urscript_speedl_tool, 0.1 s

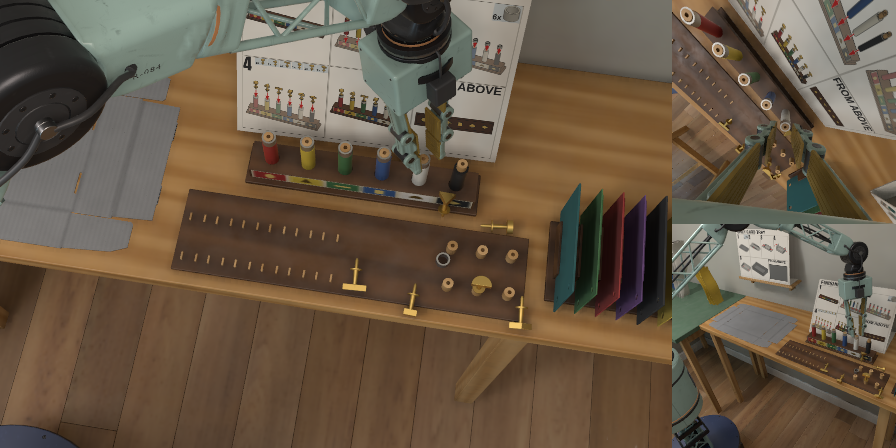R 122 1137 538, 13 98 -17, 82 -1 57, 30. Base. Camera 1278, 0 94 35, 100 0 0

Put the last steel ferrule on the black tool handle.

speedl(in_tool([-0.179, -0.044, 0.016, 0.10, 0.02, 0.79]), a=5)
rq_move(212)
set_base([0.000, 0.000, 0.00])
